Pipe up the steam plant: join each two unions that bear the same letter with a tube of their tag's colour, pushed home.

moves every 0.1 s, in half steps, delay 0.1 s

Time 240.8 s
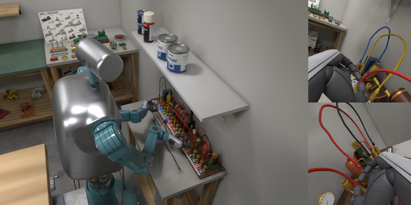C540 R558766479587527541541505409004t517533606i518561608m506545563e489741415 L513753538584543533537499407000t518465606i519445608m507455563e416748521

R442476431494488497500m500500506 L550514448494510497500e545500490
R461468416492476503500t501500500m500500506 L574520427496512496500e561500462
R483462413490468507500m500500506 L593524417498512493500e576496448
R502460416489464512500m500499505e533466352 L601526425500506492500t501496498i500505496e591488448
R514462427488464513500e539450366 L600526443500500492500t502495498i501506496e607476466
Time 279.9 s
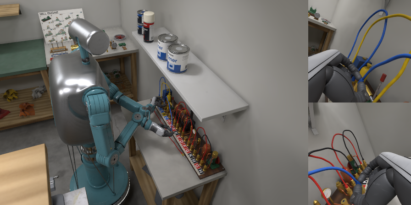C540 R534752484585542533537498407000t518536606i519556608m506545563e447746432 L529762560587538532533504406000t518465606i519444608m507455563e436736558

L507502501497498503500t501493497i501507496e508494500
Lt501496498i501504497
Lt501496499i501504498
hold
Lm500501501
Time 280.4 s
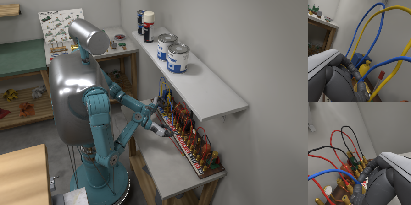C540 R534752485584542534538500408000t518536606i519556608m506545563e447746432 L530762560586539533534503406000t518465606i519444608m507455563e438735558

R501500499
hold
R501500499
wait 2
L499506501497500497500
L497514500494500494500e499500507
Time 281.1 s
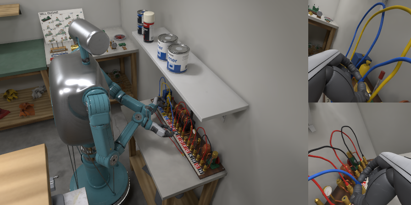C540 R534752484584542534538500407000t518536606i519556608m506545563e447746432 L530762560586539533534503406000t518464607i519444608m507456564e438735558

L497516500e503498508
L499510501e506496506
L501508501e506494506
L501508501e506494506
L500516500e506496503
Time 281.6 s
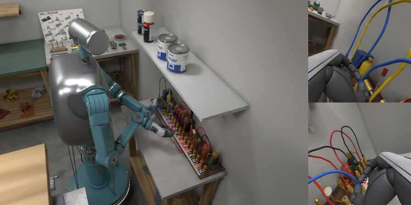C540 R534752484584542534538500407000t518536606i519556608m506545563e447746432 L529765560587538532534500406000t518464607i519444608m507456564e439735559

L499524499t500496498i501505497e506496500
L497532497t500495497i501506496m500499499e506496494
L499534499t500494497e504496493
L499532499t499492496i500507497e501500493
Li500508497e500502497
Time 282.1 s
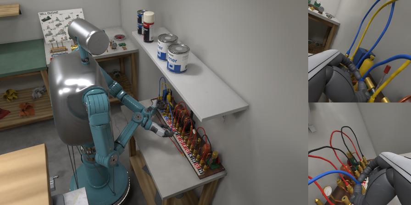C540 R534752484584542534538500407000t518536606i519556608m506545563e447746432 L529767560587536532535501406000t519464606i519444607m507455563e440733559

L499512499t499491496i501509497
L500502500e506496517
L501498501e510490518
L501494501e509490514
hold
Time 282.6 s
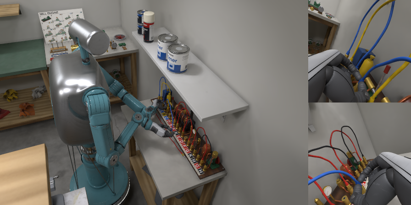C540 R534752484584542534538500407000t518536606i519556608m506545563e447746432 L529767561587538532534500406000t518465607i519445608m507455563e442732562

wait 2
L500498500t501495497i501504497
L500502500t501500500i500501500
Lt500501500i500499500e504496504
Lt500502500i500498500
Lt500502500i500497500
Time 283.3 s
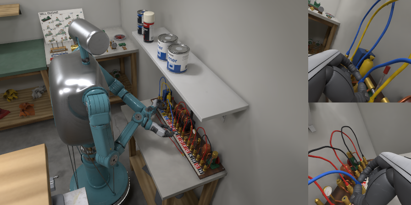C540 R534752484584542534538500407000t518536606i519556608m506545563e447746432 L529767560587538532534500406002t518466607i519444608m507455563e443731563

R500500500501500501500 L497500500t500503500i500496500
R500498503502500510500 L483496498t500504500i499495500
R500496511502500518500 L462492497
R495494534502496524500 L435490502500506500500t500499500i499497500m500501502e443534540
R489492558502492524500 L418486514500510500500i500499500m500502506e412546552
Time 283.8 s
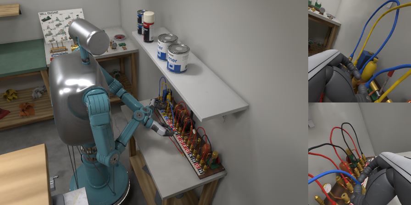C540 R534752487578551536539506408000t518536606i519556608m506545563e448746436 L521765560587538530533500405008t518470607i518439608m507455563e437735568

R485494585500490517500 L417482535501516499500m500502507e403540568
R485500607499488507500 L426478552504520498500m500501507e403524579
R486506616499486499500 L439476561506522500500m499500506e409508582
R486510616498486490500 L449476562507522501500e422492586
R492518616500488483500 L457476566504520501500e435476592
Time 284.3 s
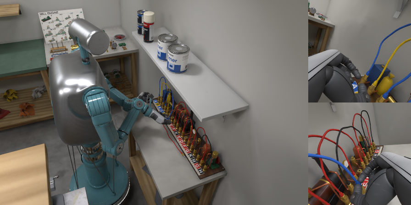C540 R530753515572555543548506413000t518536606i519556608m506545563e452747455 L503759572591538515515503401005t518468607i518438608m506457573e412740588

R499526615502490480500e538486558 L461476570500520503500e439462596
R510534606505492477500t501505498i501495498e565476551 L464476573499520504500m500500501e440450595
R522536587508496477500t501506497i501494497m500500499e572470552 L468476572497520506500
R531534560511502483500t501507497e557468551 L475480562496516504500
R534526537511506488500i501493496e539472543 L481486546494512503500
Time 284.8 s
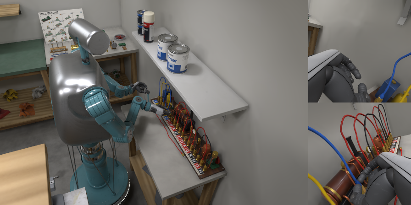C540 R534760540579538548552501415000t518536606i519556608m506545563e466740470 L494753590591542498498502400005t518467607i518438608m506457574e397727612

R522516518508504494500t501508496i502492496e520484525 L489492526496506502500
Rt501509495i502492495
Rt500507496i501493496
Rt500504498i500495497m500501500
Ri500496498 L500500500
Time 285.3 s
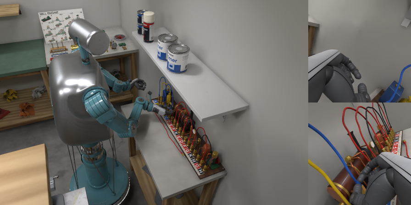C540 R537762543581534548550502414000t518536606i519556608m506545562e468738474 L493752593591542495495500400005t518467607i518438608m506457574e395723616

Rm500500501
hold
L500500497
hold
hold
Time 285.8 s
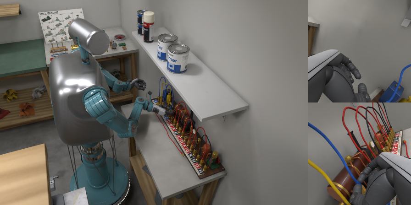C540 R537762543581534548550502414000t518536606i519556608m506545563e468738474 L493752593591542495495500400005t518467607i518438608m506457574e395724615

hold
R500506500497500492500e509494503
R500514500494500483500e514490508
R503514500495500487500e514490508
R500512500498500496500e509494505
R500508500e509496503
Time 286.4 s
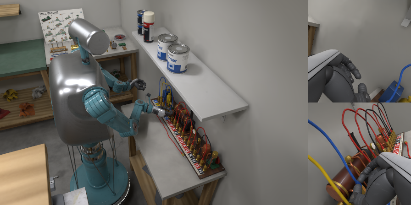C540 R537764543583529547550496414000t518536606i519556608m506545563e470737475 L493752593590542495495500400005t518467607i518438608m506457574e395724615

R500510500e509496503
R499516499e506496506
R499524499e502496507
R496532499t500505498i501495497e499496510 L501500501
R496538499t499506498i501494497e497498511
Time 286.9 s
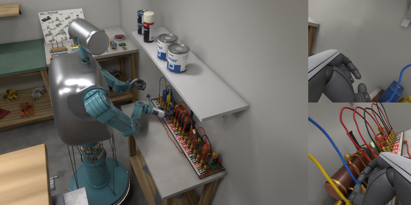C540 R537766543584527547550496414000t519536606i519556608m506545563e473735476 L493752593591542495495500400005t518467607i518438608m506457574e395724615

R494536497t499507497i501493497m500500499
R496526499i501492497
R499514499t499508496i501491496e507498498
R500500497e517494494
R501496499e517494494
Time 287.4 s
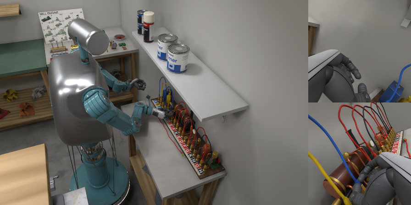C540 R537767543583528547550496414000t519536606i519556608m506545563e475734476 L493752593591542495495500400005t518467607i518438608m506457574e395724615

R500494500e513494498
R500494500t500507496i501493496
hold
hold
R500496500t501508495i501492495
Rt501507497i501494497 Lt500503500i499497500
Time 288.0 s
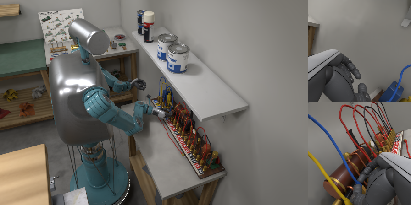C540 R537767543583529547550496414000t517536606i519556608m506545562e476734476 L493752593591542495495500400005t518467607i518438608m506457574e395724615

R500500500t500502499i500498499
R500502500t500499500i500501500e506494503
Ri500502500
Rt501498500i500502500
Rt501497500i500502500
R497502497t500497501i499502500 L500500500501502499500i500500499
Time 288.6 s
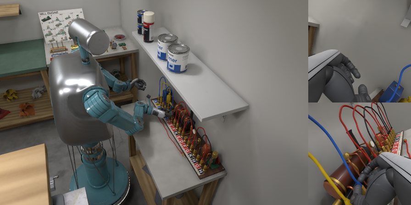C540 R537767543583529547550496414002t517534606i518558608m506545562e477733476 L493752593591542495495500400009t518470607i517436608m506457574e395724615

R487498490t500498500 L499504499508504497500
R473494480t500501500i500502500m500499505 L494510497518508492500
R461494466496494502500m500499506 L494512492529512489500
R458498449487490505500t500501500m500501507 L493510487541512489500
R466498429472484509500m500500506e500524401 L491508480548508499500
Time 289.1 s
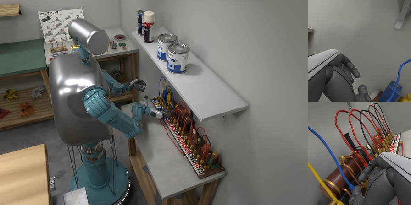C540 R531766537582531549553494415004t518533607i518560608m506544567e477737465 L492754592593538496489517402009t518470607i518436607m506457574e393725614

R475498416457480514500m500500506e496520388 L491508478550500511500
R489498415448482520500m500500502e489514396 L495506479546494524500
R501498424447484521500m500500502e481508416 L498508484538490536500
R507498432445486523500e477506434 L500510492528490543500
R510500437446486526500e476506450 L501514496521490550500
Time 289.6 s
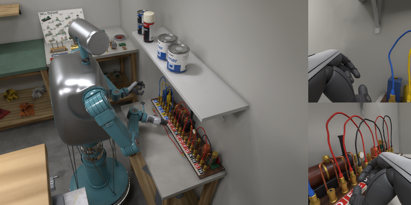C540 R526766516566563541568473432004t518533607i518561608m506544573e474740440 L490757588583553515483551416009t518470607i518436607m506457574e398729610

R513500443447486527500m500500501e475506465 L503516500517490555500
R514502450447484527500e477506478 L506518503514492558500
R514502456448480528500e480506486 L507518504510496559500e526512481
R513504460450478530500e482508496 L506520506507502559500e513524469
R513506466453474530500e483508503 L504520507506506561500e509526464
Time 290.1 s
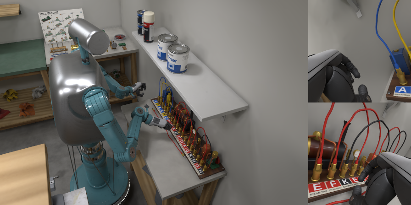C540 R529768501542590512585466460004t518533607i518561608m506544574e468742435 L490762589546584529462548421009t518470607i518436607m506457574e405732605

R512506473453470530500e486506509 L506522508506512561500e513524463
R511506477455466527500e488506513 L507522510506518558500e515520464
R509508481457462525500e486508515 L506522508506522555500e515520464
R505510486460458522500e486508517 L504520507504528551500e512518467
R504510490461456521500e497502509 L506518506506534547500e509514470
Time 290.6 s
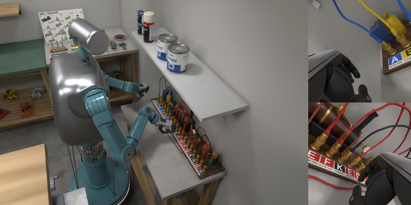C540 R530770493519597482598481499004t518533607i518561608m506544574e464744438 L490769591502595530431523431009t518470607i518436607m506457574e409738595

R503508494465456517500e515492495 L504516504507536539500e506508479
R503508497471460514500 L501512501505536532500e499508480
R501508499479466510500 L501508499505532524500e495512479
R500506500485474507500e511496491 L500506500505526515500e494512480
R499502501492484503500 L500504500503514508500
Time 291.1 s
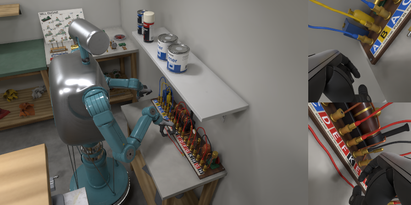C540 R531772491517591463593498537004t518533607i518561608m506544574e469742436 L490772592483591537410501456009t518470607i518436607m506457574e409741590

R500500500
R500500500500500500500
hold
B500499500
B500491500
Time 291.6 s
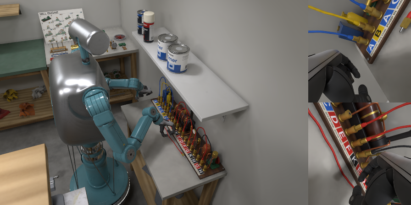C540 R531772491518591461591500541004t518533607i518561608m506544574e469742435 L490772592483591539408500460009t518470607i518436607m506457574e409741589

B500477500
B501462500
B501452500
B501447500
B501449501
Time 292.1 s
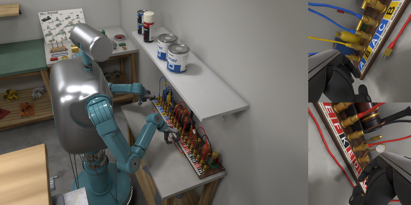C540 R539772472517591461591500541004t518533607i518561608m506544574e477742416 L498772572483591538408500460009t518470607i518436607m506457574e417741570

B501457501
B501469500
B500484500
hold
hold
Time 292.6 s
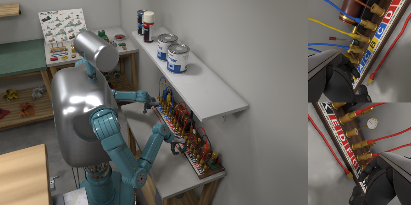C540 R545772458517591462591500541004t518533607i518561608m506544574e483742403 L504772559483591539409500460009t518470607i518436607m506457574e423741556

R499500501
L501500499
hold
hold
R504502501500498500500 L501504501
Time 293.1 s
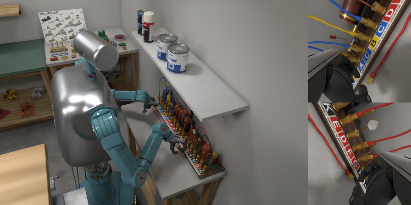C540 R545772459518591462591500541004t518533607i518561608m506544574e483742403 L504772559483591539408500460009t518470607i518436607m506457574e422741557

R521518506500488500500t500496500i499504499e482510513 L510518498
R536534512500480500500e467518529 L517534497500502500500
R527540509500484500500e470514523 L513536498
R511532503i500501500 L506528500
R493520496501502499500 L499520499
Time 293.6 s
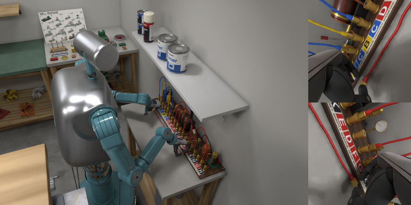C540 R551779461521591464586500551009t518529606i518564607m506544574e478744407 L506779559483591539408499460009t518470607i518436607m506457574e423741555

R480514489500508500500 L494514497
R470514482499516501500 L487508493501494499500
R467514480497520503500i500499502 L479508491500486500500
R476508494499522501500 L483508492499482501500
R483508509500520503500e496504524 L493506499499482501500
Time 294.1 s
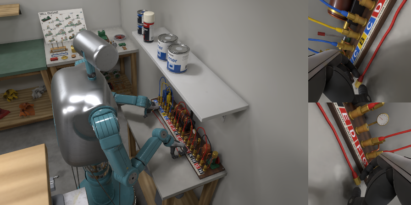C540 R544781458517591461592499538010t518529607i518565608m506544574e472746408 L503781557481591537412500453010t518470607i518435607m506457574e422743553

R492508514499516501500e510498521 L500506500500488500500
R497510511500510500500i500500499e513496512 L500510500501494501500
R497508506500504500500e507498507 L500508500
R499508504e503500503
hold
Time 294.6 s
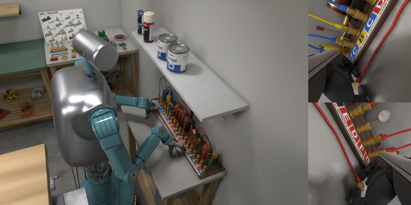C540 R543782460514591460595499530009t517529606i518564607m506544574e474745411 L503782557478591536415500448010t517470606i518435607m506457574e423743551

Li500501501
hold
R499506510 L503506500t501501500
R498506517i500502501 L506506500e501504487
R499506516 Lt501500500i500500501e500506486
hold
L503508500499500501500i500498501
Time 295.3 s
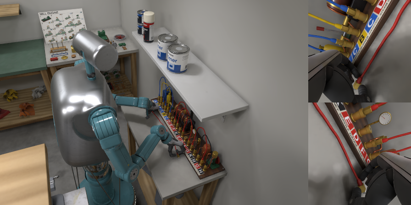C540 R543782462514591460595499530009t517529606i518563607m506544574e474746412 L503782558478591537415501448009t518471606i518437607m506457574e423743549

Rt501500501i499504502
Rt501503500i500500501 Lt500497500i500502501
R502504504t501505500i500496501 L503504500t500495500i500504500
R502502504 L501502499
Rt500504500i500496500 Lt500496500i501505500
Ri501495500 Li501505500
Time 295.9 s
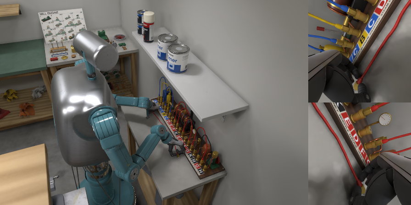C540 R543782462514591460595499530003t518534606i518559608m506544574e475746412 L504782558478591536415500447003t518467606i518440607m506457574e424744549

Rt500502500 Lt500498500
Rt500502500i500495500 Lt500498500i500505500
Rt500499499i500499499 Lt500501499i500501499
Rt501502498i501497498m500500498 Lt500498498i500503498m500500498
Rt501505496i501495496m500500497 Lt501495497i501505497m500500497
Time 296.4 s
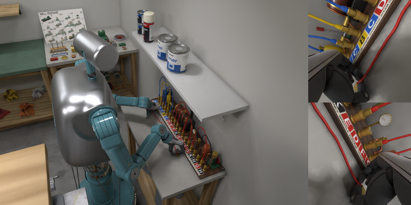C540 R543782462514591460595499531000t517535607i518556608m506544574e475746413 L504782557478591536415500447000t517465607i519443608m506457574e424744549

R500500500m500500497 L500500500m500500497
R500494500t501506498i501494498m500500497 L500494500t501494497i501506497m500500497
R500484500t500504499i500496499m500500497 L500486500t500495498i501506498m500500497
R500476500t500502500i500498500m500500497 L500478500501500499500t500497499i501503499m500500497
R500472500500502497500t500502499m500500497e513496493 L500472500501500496500t500498499m500500497
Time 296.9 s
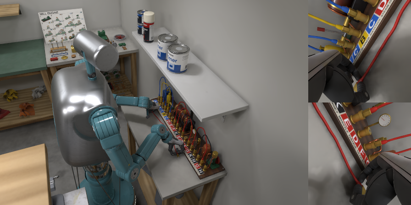C540 R543781462513591460595500531000t518535606i519556607m506544570e475746413 L503781557478591536415500448000t518464606i519444607m506457570e424743549

R500466500503502494500m500500497 L500466500503500494500t500498499m500500497
R500462500503500491500t500503499i500497499m500500497 L499460501504500493500
R499458499504500490500 L497456500504500490500t500497499m500499498
R499458499505500489500 L497458500505500489500
R499462499505500489500 L499462499505500489500
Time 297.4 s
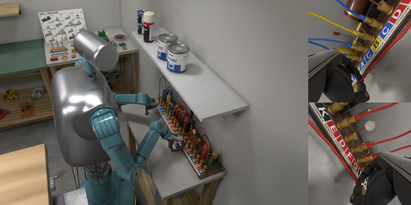C540 R543770462519591462595492530000t517535606i519556608m507544565e476745410 L503770558484591539415508448000t518465606i519444608m506456566e423743551

R499468499504500490500 L499470499504500490500
R499482499 L500484500
L500494500
hold
L500500500
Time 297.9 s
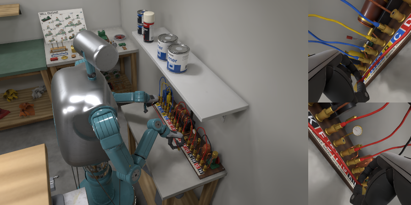C540 R543765462524590465594486530000t517535606i519556608m507544565e476745410 L503765557489591541416513448000t518465606i519444608m506456565e422743551

hold
hold
R500500503
L499502501
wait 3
R500498500501508493500t501504499i501496498 L500498500504492496500i500504498
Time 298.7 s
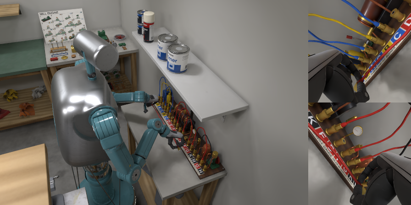C540 R543765463524590465594487530000t517535606i519556608m507544565e476745410 L503765558489591541416513448000t518465606i519444608m506456565e422743551

R499494501505518486500m500501499 L501494499510480493500m500500499e508508469
R497492500509528479500 L501492499514470485500t501497499e510512449
R499492499512536473500 L499488499516464480500e510510449
R497492497517540467500 L497486500519460471500
R499488499524540460500t501504498m500500499 L497482500522460463500
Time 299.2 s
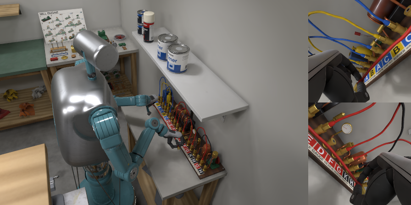C540 R543763462532588465595468506000t518535607i519556608m507545564e471746415 L503763558490587548433529432000t518465606i519444608m506456564e424745541

R499488499531536458500t501505497i501495497 L496480499519464454500t500496498i501505497m500499499
R499488499534532458500t501506497i501494497 L496478499516468449500t500496499
R499488501540526458500i501495497m500500499 L496480499511476445500i501504498
R500490506544522459500t500504499i500496498e484502499 L496480496508482442500e483504495
R500492511549516463500e490502499 L496482493504488438500e479504499
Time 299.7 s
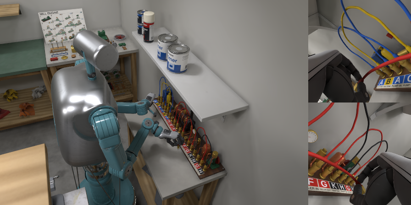C540 R543759463556581480573441465000t518535606i519556608m507545563e464747417 L503757558513580559475560424000t518465606i519444608m506455563e422746535

R502492518551512466500 L497484492498492435500e474504498
R504494525554508469500t501504498m500500501 L500488489491496437500e475504501
R507496531554504472500 L502490486487500438500e480502509
R511500538556502476500 L505496483481502438500e480502506
R514502543559502479500 L508498480477502440500e480502498
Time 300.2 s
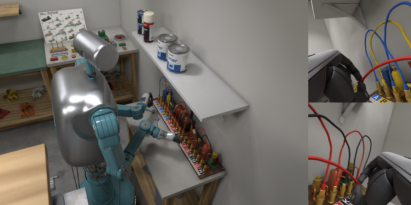C540 R545757471576564509552448432000t518535606i519556608m507545564e462748419 L504753554553564556515558420000t518465606i519444608m506455563e416747536

R520506549560502483500 L508500480472502443500e484502491
R526510554559502487500 L509502479466502446500e484502488
R534516554554504493500e535490539 L509504481462500453500e488502483
R538518550548506496500i501495497e555486532 L508504486461496463500e491502483
R539520537535506498500t500505498e556484528 L505502491465496473500
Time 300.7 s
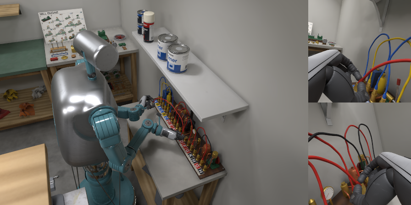C540 R552759485584542534544483412000t518535606i519556608m507545564e469746428 L508752549580546539534519408000t518465606i519444608m506455563e412748533

R536518526525506499500t500506497i501494496m500500499e546484524 L503502494473496482500
R522510512514504500500t501507497i502493496e526490513 L500502497486498492500
Rt501508496i502492495e509498503
R500500500t501505498i501495497 L500498500500500500500
Rt501503498i500496497
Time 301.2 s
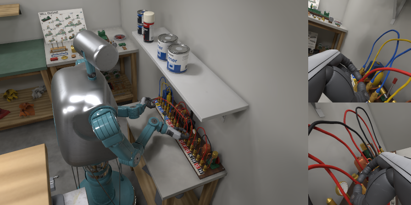C540 R559762490586535537541497409000t518536606i520555608m507545563e476744432 L509753547584542534537500407000t518465606i519444608m506455563e412748531

Rt501503499
R500502500507500498500m500500501
R499508499513500495500
R499510499517500494500
R499510499517500494500
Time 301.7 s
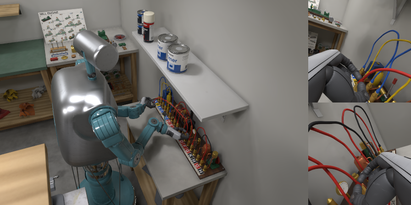C540 R558763490587531539541502409000t518535606i519555608m507545563e475744431 L509752547584542534537500407000t518465606i519444608m506455563e412748531

R501510499510500495500
R501510499
R500508500
R500508500
R499514501
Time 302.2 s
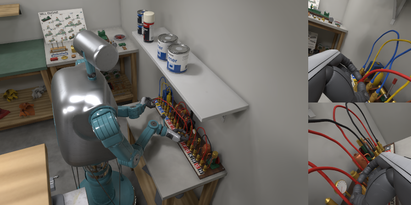C540 R558765490587526541541506409000t518535606i519555608m507545564e475744431 L509752547584542534537500407000t518465606i519444608m506455563e412748531

R497522500t500505498i501495497
R496532502i501494497m500500499e506498503
R494542503t500507497e509498503 L501502501
R494544503i501493497
R494542503t499508496i501492496
